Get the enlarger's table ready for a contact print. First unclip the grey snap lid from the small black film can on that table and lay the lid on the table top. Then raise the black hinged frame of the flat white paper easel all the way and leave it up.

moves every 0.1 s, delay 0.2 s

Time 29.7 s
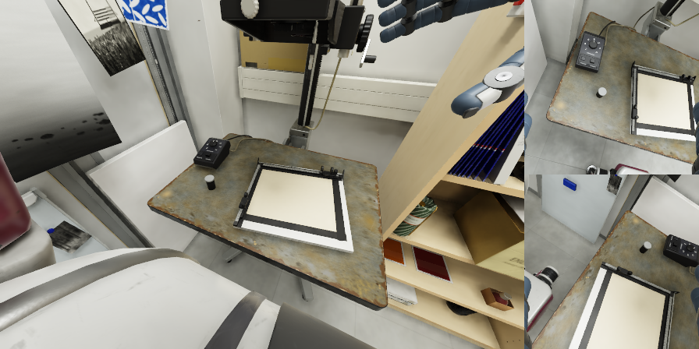C541 R541506306419557512488464592126t500425645i523574647m500574647r477574647e619491228 L408483333532565569595474480126t500576645i523426647m500426647r477426647e465463278

hold
Li500498499r500498499
Li500490495r500490495
Li500486493r500486493
Li500480489r500480489
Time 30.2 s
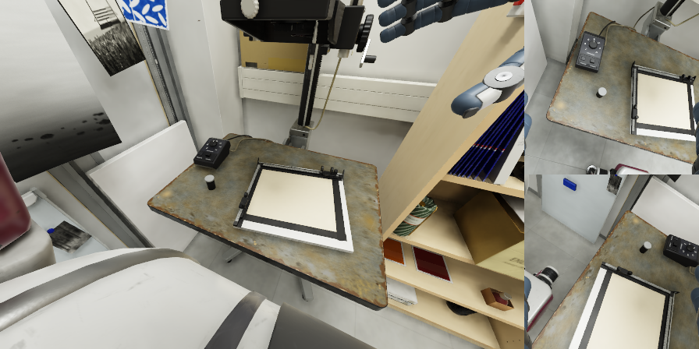C541 R541506306419557512488464592126t500425645i523574647m500574647r477574647e619491228 L408483333532565569595474480126t500576645i523425646m500426647r477425646e465463278

Li500485491r500485491
Li500487491r500487491
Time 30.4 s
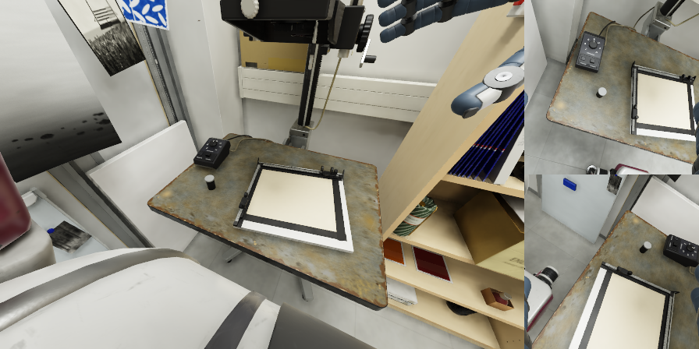C541 R541507306419557512488464592126t500425645i523574647m500574647r477574647e619491228 L408483333532565569595474480126t500576645i523416642m500426647r477416642e465463278

Li500491493r500491493
hold
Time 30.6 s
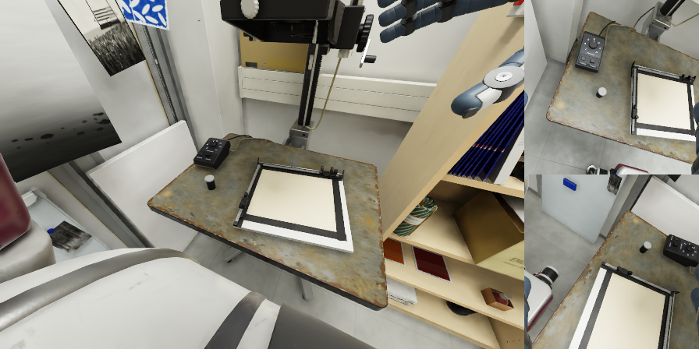C541 R541507306419557512488464592126t500425645i523574647m500574647r477574647e619491228 L408483333532565569595474480126t500576645i523405636m500426647r477405636e465463278

Li500497497r500497497
Ri500503499r500503499
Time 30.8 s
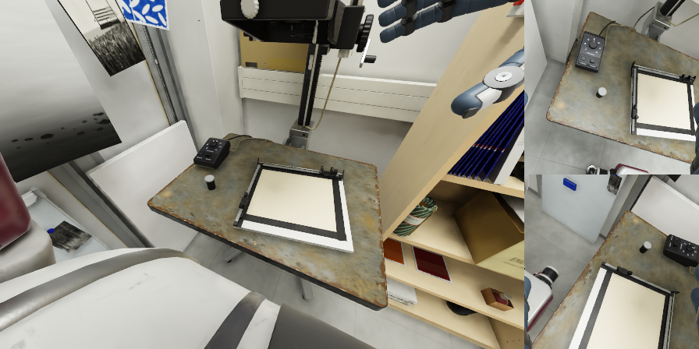C541 R541507306419557512488464592126t500425645i523574647m500574647r477574647e619491228 L408483333532565569595474480126t500576645i523399631m500426647r477399631e465463278

Ri500511495r500511495 Li500499499r500499499
Ri500517491r500517491 Li500498498r500498498
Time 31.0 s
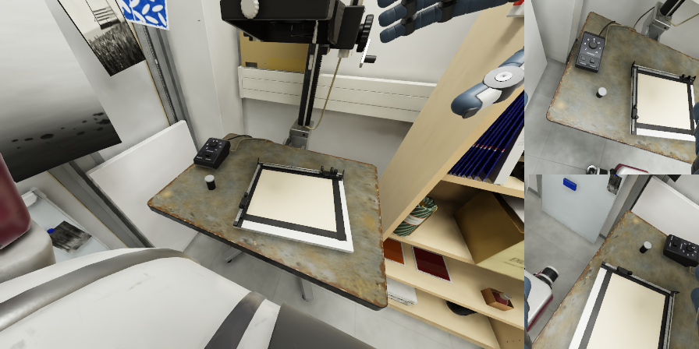C541 R541507306419557512488464592126t500425645i523574647m500574647r477574647e619491228 L408483333532565569595474480126t500576645i523399630m500426647r477399630e465463278

Ri500521487r500521487
Ri500517489r500517489 Li500497497r500497497
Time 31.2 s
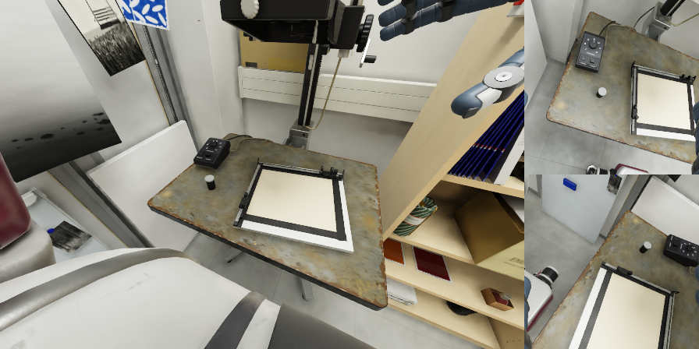C541 R541507306419557512488464592126t500425645i523580644m500574647r477580644e619491228 L408483333532565569595474480126t500576645i523400632m500426647r477400632e465463278

Ri500511492r500511492
Ri500508494r500508494 Li500496496r500496496
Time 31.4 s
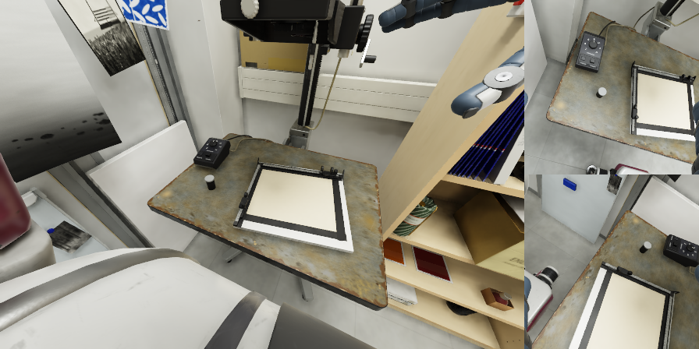C541 R541507306419557512488464592126t500425645i523592637m500574647r477592637e619491228 L408483333532565569595474480126t500576645i523400632m500426647r477400632e465463278

hold
Rt500501500m500499500 Lt500499500i500497498m500501500r500497498
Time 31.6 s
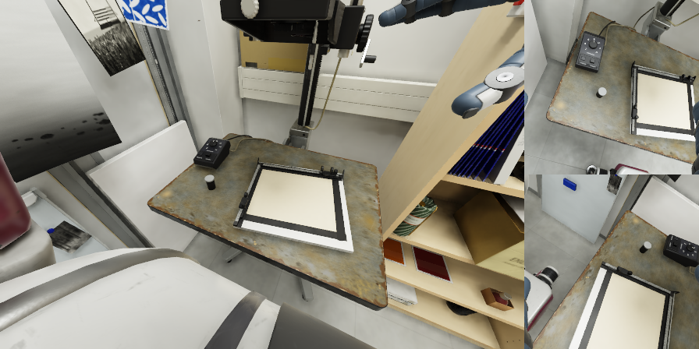C541 R541507306419557512488464592126t500424645i523599632m500574647r477599632e619491228 L408483333532565569595474480126t500576645i523400632m500426647r477400632e465463278

R497506503498501500500t500509500m500491500 L501509502500502499500t500491500m500509500
R492514507496502499500t500512500m500488500 L504523505501505497500t500488500m500512500
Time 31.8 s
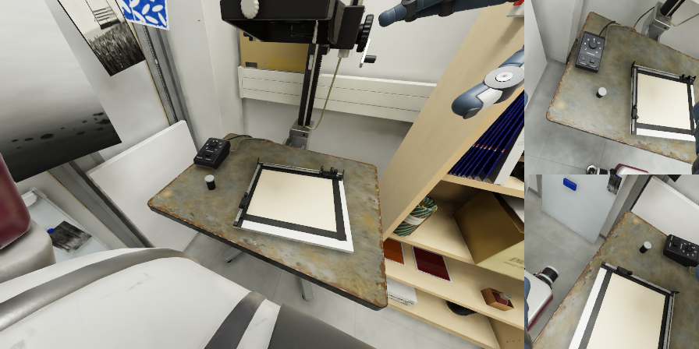C541 R541507306419557512488464592126t500424645i523603629m500574647r477603629e619491228 L408483333532565569595474480126t500576645i523400631m500426647r477400631e465463278

R486524511492503498500t500511500m500489500 L505537509501508495500t500489500m500511500e493501508
R482532512489504498500t500509499m500490499 L504547511502511493500t500491499m500511499e485501513
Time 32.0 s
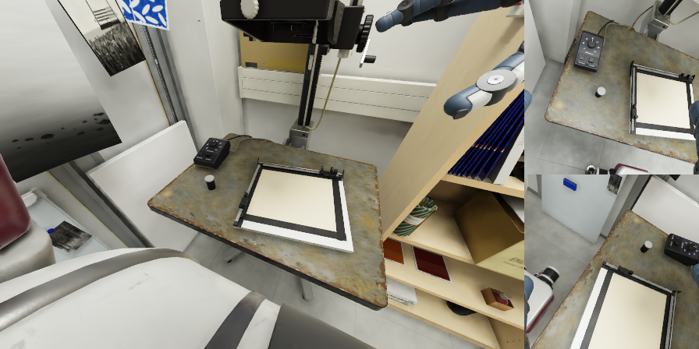C541 R540508306419558512489465593121t500429646i523603629m500568647r477603629e619491228 L408486334534565568594473478121t500571646i523398630m500432647r477398630e465463279

R479538513487506498500t500507499m500489499 L503552512503513491500t500493500m500511500e476500515
R478541512486507497500t500507500m500489500 L503554511504515491500t500494500m500511500e468500517
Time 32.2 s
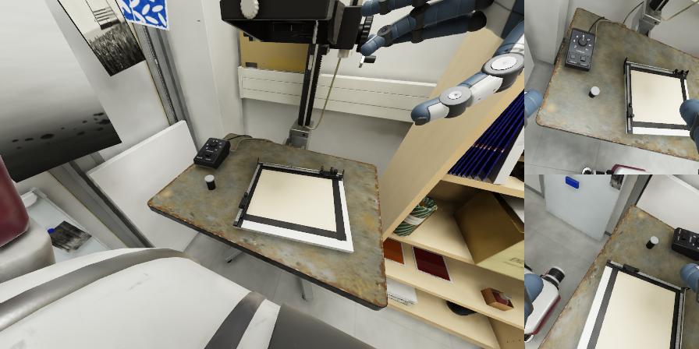C541 R536514309420560510490472595107t500436645i523603629m500561647r477603629e618490231 L410495336541562566591470472107t500564646i523398629m500439647r477398629e464464280

R478541511486508496500t500507500m500488500 L503554511504515491500t500494500m500512500e463502519
R478540511487508496500t500507500m500487500 L503555511505514492500t500493499m500512500e461505521
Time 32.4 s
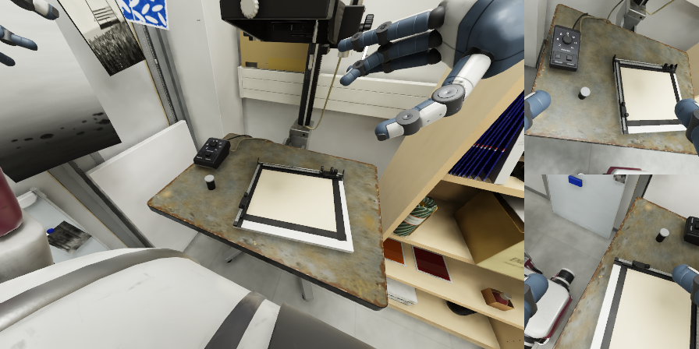C541 R532522311422562507494482598096t500440645i523603629m500554646r477603629e615490235 L411506338552557563585464462096t500560645i523398629m500446647r477398629e459464283

R479538512489509496500t500508500m500488500 L504555511506512493500t500492499m500512500e461509522
R481537513490509495500t500508500m500495500 L505555511506511494500t500492499m500505500e461513524
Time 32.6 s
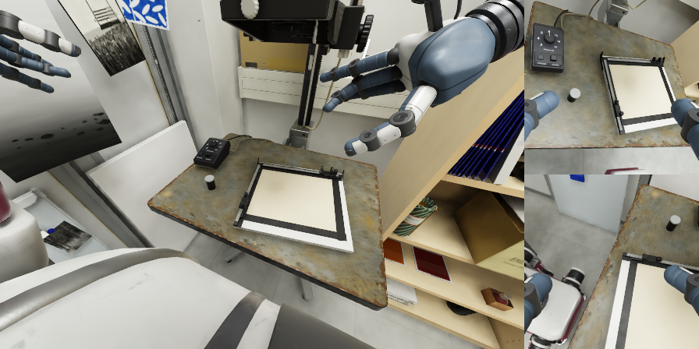C541 R527531314424565505500492600086t500443645i523603629m500547647r477603629e612489241 L412517341562551559578461451086t500557646i523398629m500453647r477398629e451464287

R482535513492509496500t500509500m500495500 L506554511507509496500t500491500m500505500e463516525
R483532515493509496500t500509500 L507554511507508497500t500491500m500504500e466518525
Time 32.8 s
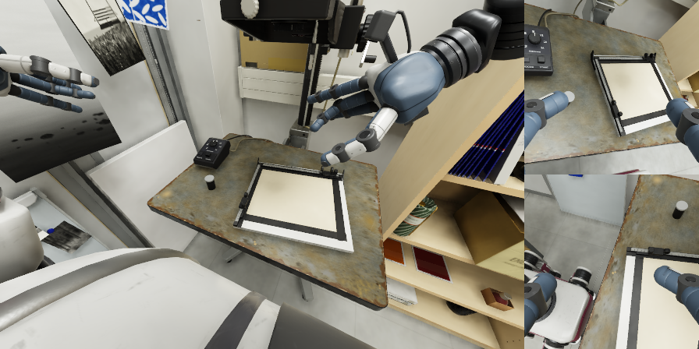C541 R523539316426567504506500600075t500447645i523603629m500540647r477603629e608488245 L413529343570545555571459443075t500552645i523398629m500459647r477398629e443466292

R484530515495510496500t500510500 L509553511507506499500t500490500e469521524
R485528516496510497500t500509500m500498500 L510553512508505500500t500491500e472524524
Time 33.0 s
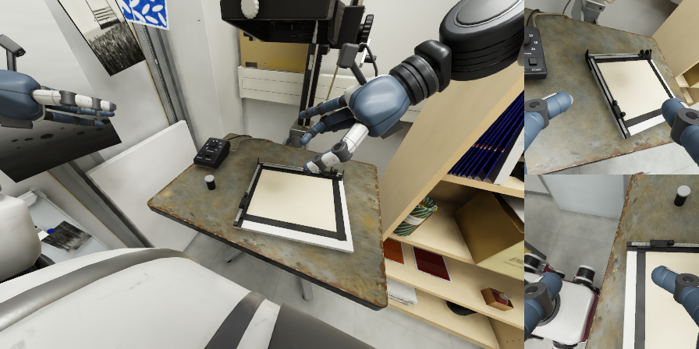C541 R519547319429570505512506599069t500452645i523603629m500539647r477603629e604488250 L414541345575540553566460436069t500548645i523398629m500461647r477398629e435469297

R486527517497510497500t500504499i500499501m500488498r500499501 L511553512508504501500t500489499i500502502m500521496r500502502e474526524
R487526519499510497500t500518496i500496503m500468491r500496503 L512553512508502503500t500497500i500499500m500501500r500499500e477527523
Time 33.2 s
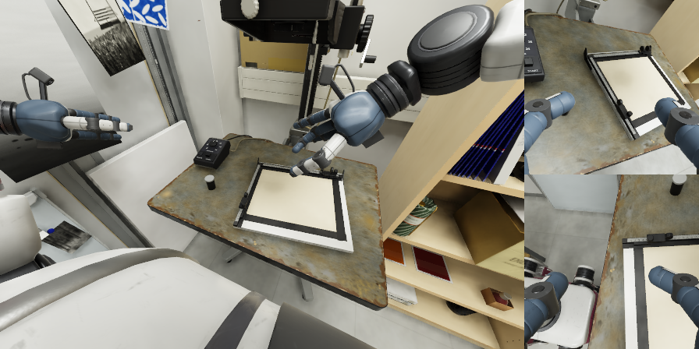C541 R516553322431572507520509598062t500457645i523603629m500537647r477603629e600488254 L416552348578536551563464431062t500543645i523398629m500463647r477398629e427474302

R487524519500509498500t500504499i500499500m500495499r500499500 L513552512508501504500t500490499i500501501m500512498r500501501e480528521
R487523519501509499500t500500501i500501499m500511502r500501499 L514551512508501505500t500501500i500500499m500490501r500500499e483529521
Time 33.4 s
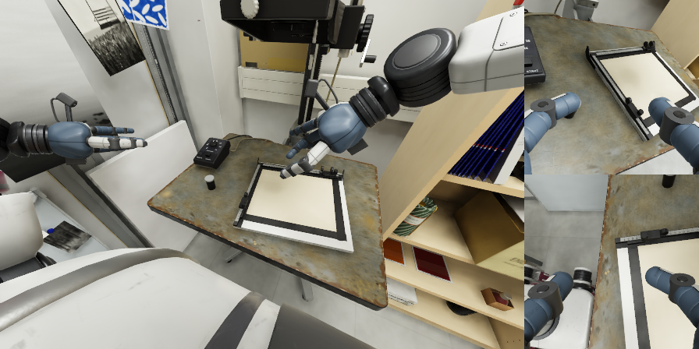C541 R513559326433574510527511596053t500460645i523603629m500531646r477603629e595488258 L419563350579533551561468427047t500537645i523398630m500472645r477398630e421479307

R488522520502510499500 L515551513508500506500e484530520
R488521521503510499500t500496501 L516551514508499507500i500497497m500491501r500497497e486530518
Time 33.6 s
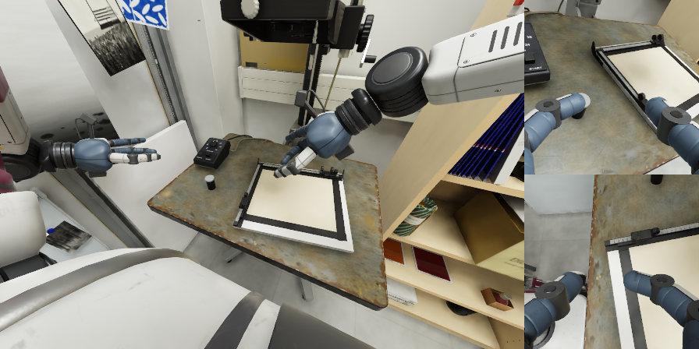C541 R510564331435574514533511594035t500467644i523600631m500520643r477600631e592488262 L422574353579532553561475425044t500535644i523398630m500473646r477398630e417485312

R488520520504510499500 L516549513508498508500i500498498r500498498e489530517
R489520520504509500500 L516547513507498509500
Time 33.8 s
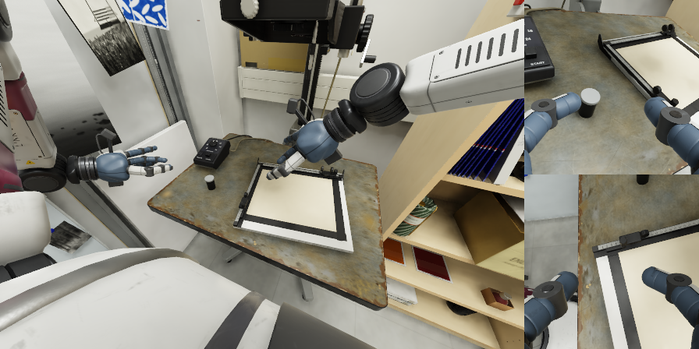C541 R508569335437575520540509591052t500464645i523603629m500533646r477603629e588490265 L425585356577532555562482423052t500536645i523401632m500466646r477401632e413492316

R489518519505509500500 L516542513506498509500
R489517517505508500500 L515537512506498509500
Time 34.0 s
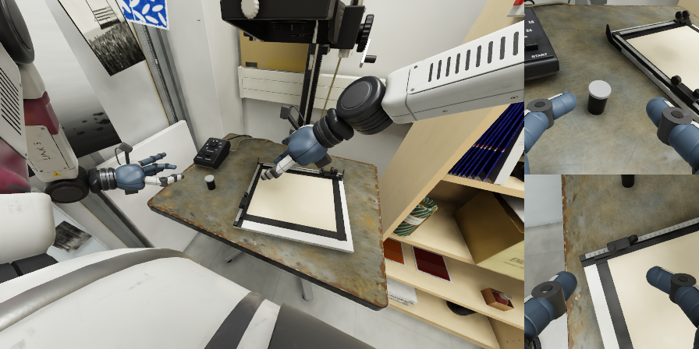C541 R505573340439574527546506588055t500463645i523603629m500535646r477603629e584491268 L429596359575533558563490423055t500537645i523401632m500465646r477401632e410499320

R489515514505507501500 L513530510505497508500i500497498r500497498
R490515512504506501500 L511523509504497507500e503516509
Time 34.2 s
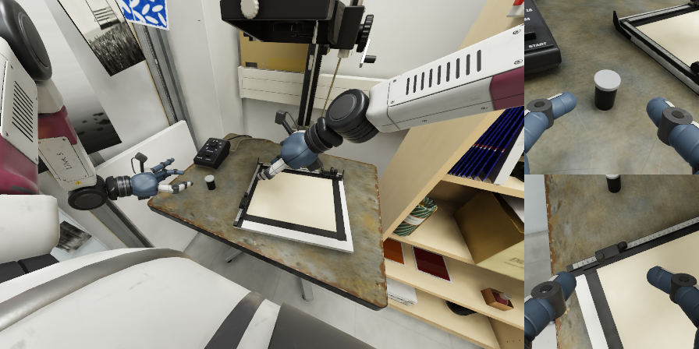C541 R503577344441573533552503586056t500462645i523603629m500536646r477603629e580492271 L432604362572535560565498424055t500537645i523402633m500464646r477402633e408505323

R493511508503504501500 L508515506503498505500i500496496r500496496
Li500497497r500497497
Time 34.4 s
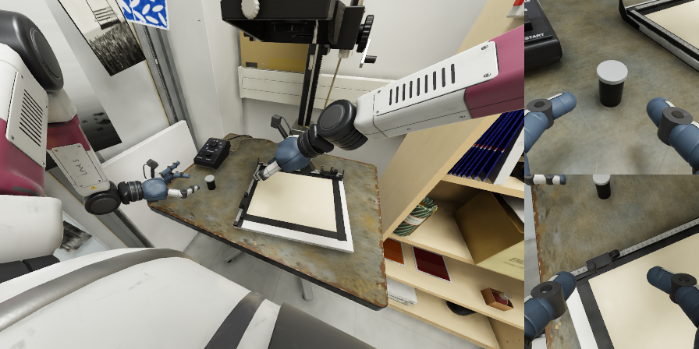C541 R501580347442572538556501583056t500462645i523603629m500536646r477603629e577494273 L435611364569536563566504425055t500537645i523401633m500464646r477401633e407510325

L500501500500500501500
hold
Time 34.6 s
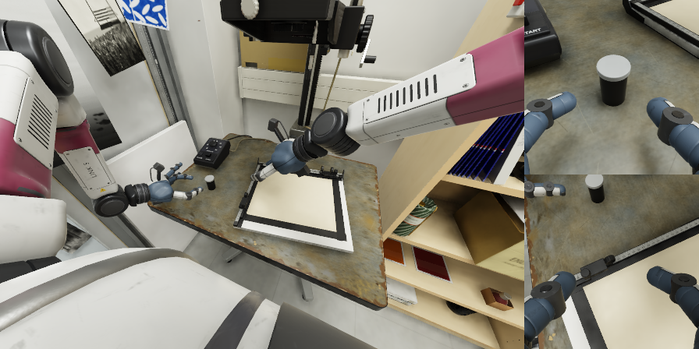C541 R499582348442571541557500582056t500462645i523603629m500536646r477603629e575495275 L436614365567537564567508426055t500537645i523399631m500464646r477399631e408513326

R500500500 Lt500499500m500501500
L503503504t500497500m500504500
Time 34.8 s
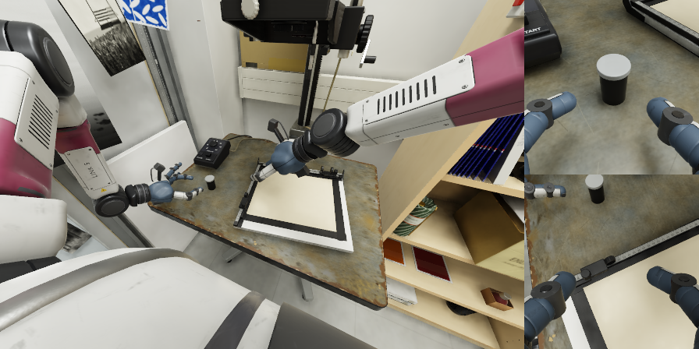C541 R499582348442571541557500582056t500462645i523603629m500536646r477603629e575495275 L436613365567538564567508426055t500537645i523398629m500464646r477398629e408513327

L509508509t500488498i500504503m500518496r500504503
L513512512t500496500i500500501m500506499r500500501
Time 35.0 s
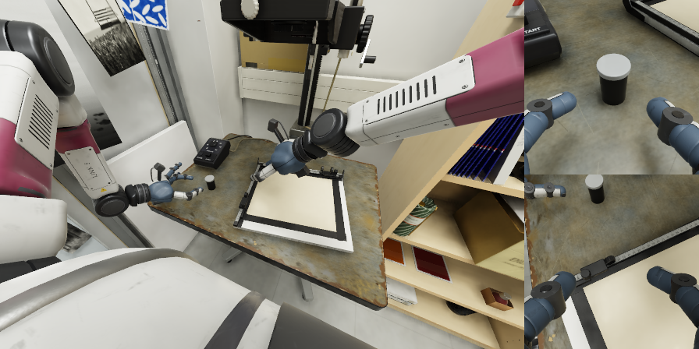C541 R499582348442571541557500582056t500462645i523603629m500536646r477603629e575495275 L436614365567538564567508426055t500537645i523398629m500465646r477398629e408513327

L515515513t500486497i500504503m500519495r500504503
L514514513t500500501i500498498m500496502r500498498
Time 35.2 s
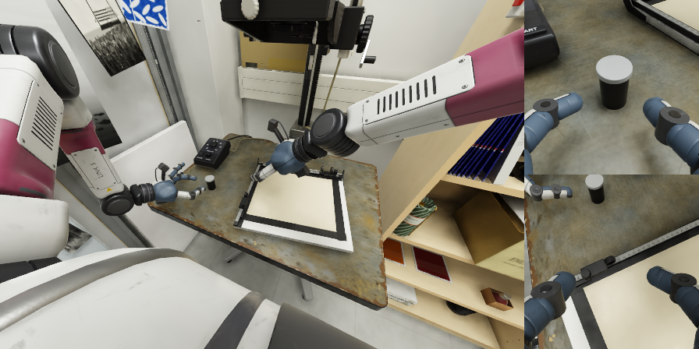C541 R499582348442571541557500582056t500462645i523603629m500536646r477603629e575495275 L438616368567538564567508426040t500532644i523399631m500474645r477399631e409514328

L513512512
L511508510
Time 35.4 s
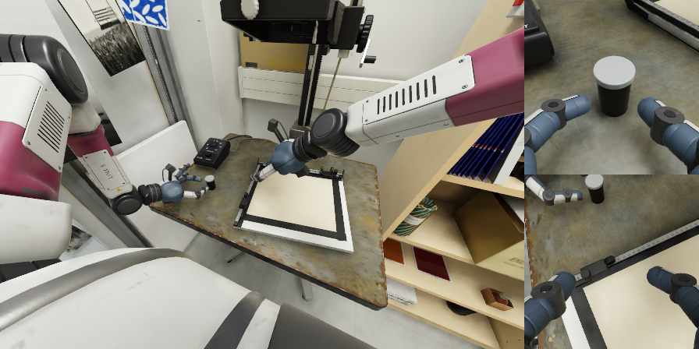C541 R499582348442571541557500582056t500462645i523603629m500536646r477603629e575495275 L442619371567538564567508426030t500528643i523400631m500480644r477400631e409517329

L509505508
L506502506
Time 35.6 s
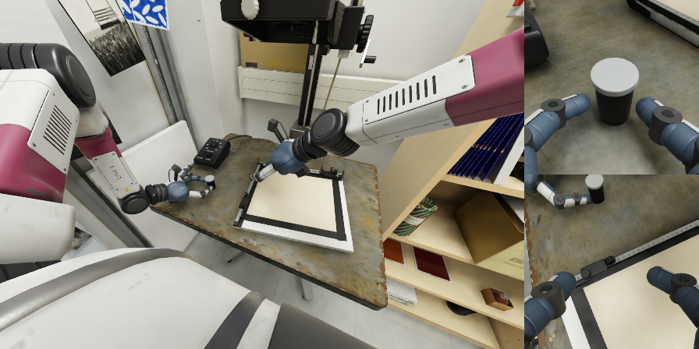C541 R499582348442571541557500582056t500462645i523603629m500536646r477603629e575495275 L444621373567538564567508426037t500529644i523399630m500474646r477399630e410520330

L502501502
Lm500499500
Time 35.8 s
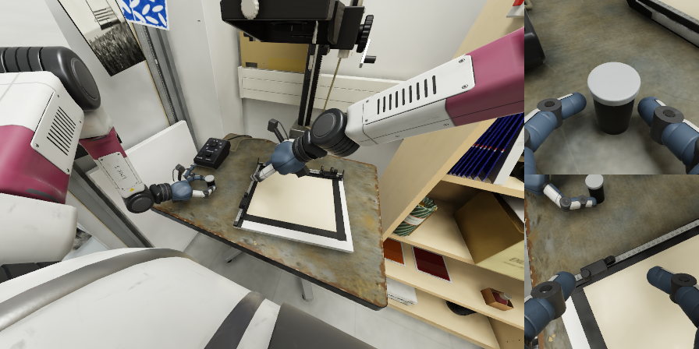C541 R499582348442571541557500582056t500462645i523603629m500536646r477603629e575495275 L446622375567538564567508426040t500530645i523398629m500472646r477398629e411521331

Lt500495500m500505500
L500500500
hold
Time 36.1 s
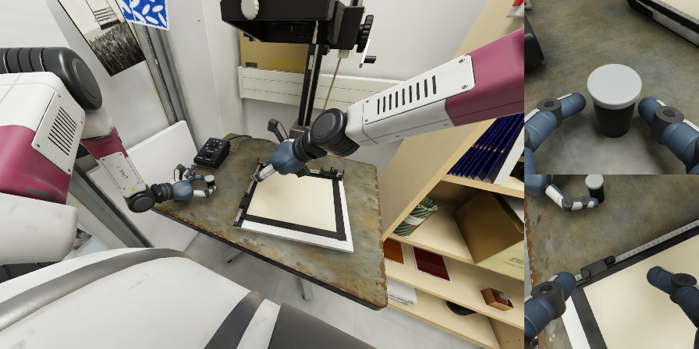C541 R499582348442571541557500582056t500462645i523603629m500536646r477603629e575495275 L446622375567538564567508426041t500530645i523398629m500472646r477398629e411521331

Lt500495500m500505500
Lt500496500m500505500
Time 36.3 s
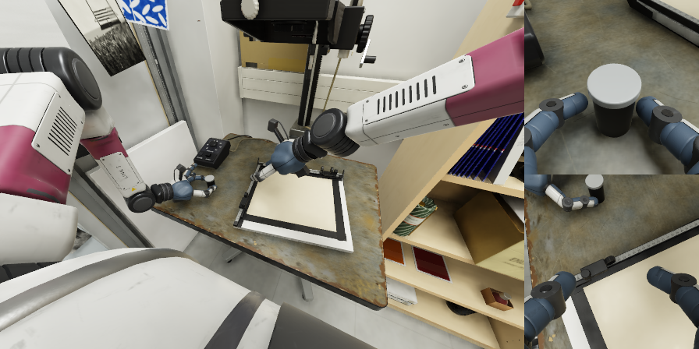C541 R499582348442571541557500582056t500462645i523603629m500536646r477603629e575495275 L446622375567538564567508426035t500528645i523398629m500475646r477398629e411521331

Lt500496500
Lt500499500m500502500
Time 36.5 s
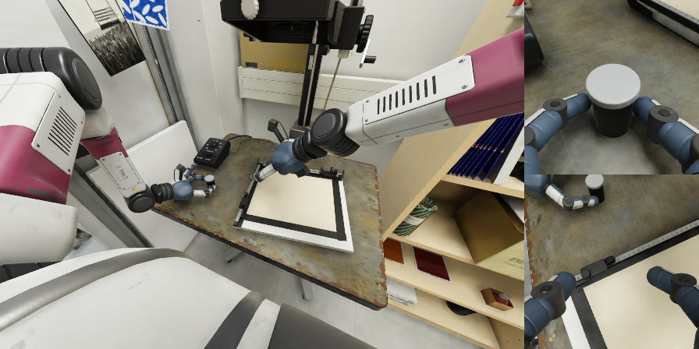C541 R499582348442571541557500582056t500462645i523603629m500536646r477603629e575495275 L446622375567538564567508426031t500526645i523398629m500477646r477398629e411521331

Lt500490497i500501501m500517494r500501501
Lt500480492i500503503m500531486r500503503
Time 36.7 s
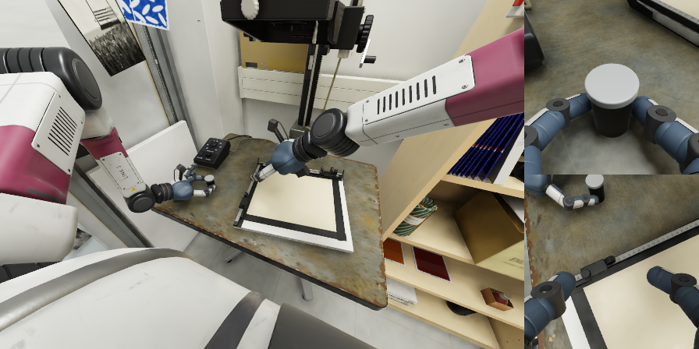C541 R499582348442571541557500582056t500462645i523603629m500536646r477603629e575495275 L446622375567538564567508426028t500524645i523398629m500478647r477398629e411521331

Lt500474489i500506505m500537480r500506505
Lt500475489i500506505m500535481r500506505
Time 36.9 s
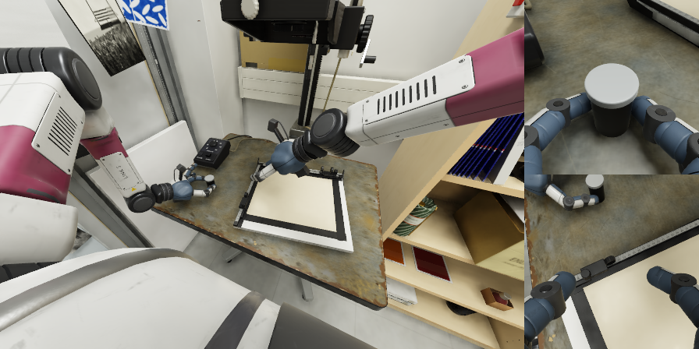C541 R499582348442571541557500582056t500462645i523603629m500536646r477603629e575495275 L446622375567538564567508426027t500524645i523398629m500479647r477398629e411521331

Lt500474489i500506505m500536481r500506505
Li500506505r500506505
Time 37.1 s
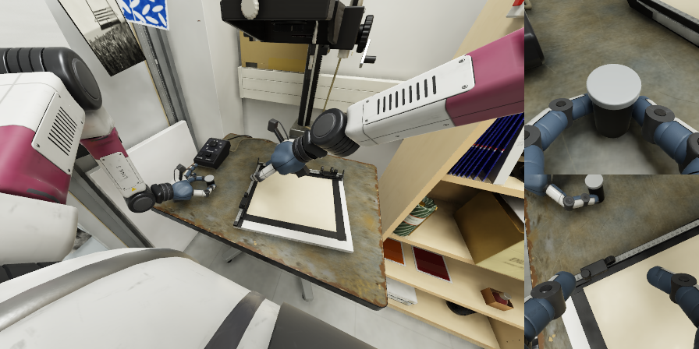C541 R499582348442571541557500582056t500462645i523603629m500536646r477603629e575495275 L446622375567538564567508426024t500523644i523400631m500481646r477400631e411521331

Li500507505m500536480r500507505
Li500507504r500507504
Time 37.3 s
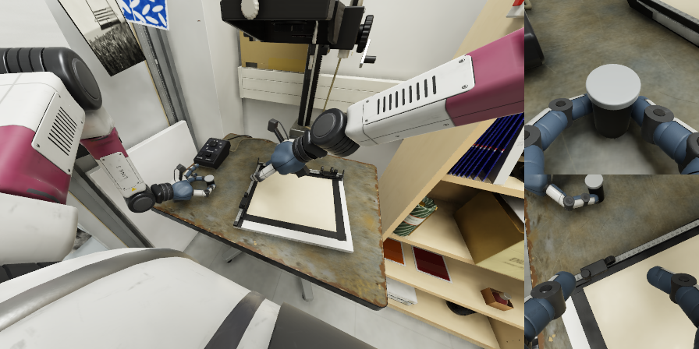C541 R499582348442571541557500582056t500462645i523603629m500536646r477603629e575495275 L446622375567538564567508426023t500522644i523404634m500481646r477404634e411521331

L501498500i500507504r500507504
L505489498500501500500i500507504r500507504
